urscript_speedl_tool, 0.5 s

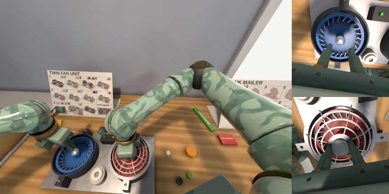R -67 457 169, 0 100 0, -5 0 100, 39. L -327 442 182, 0 100 1, 98 0 -18, 39. Base. Camera 1383, 0 67 74, 100 0 0

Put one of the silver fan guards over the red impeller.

speedl(in_tool([-0.001, 0.000, 0.012, 0.00, 0.00, 0.00]), a=5) # right
rq_move(188) # right
speedl(in_tool([0.000, 0.000, 0.000, 0.00, 0.00, 0.00]), a=5) # left
rq_move(165) # left
set_base([0.000, 0.000, 0.000])
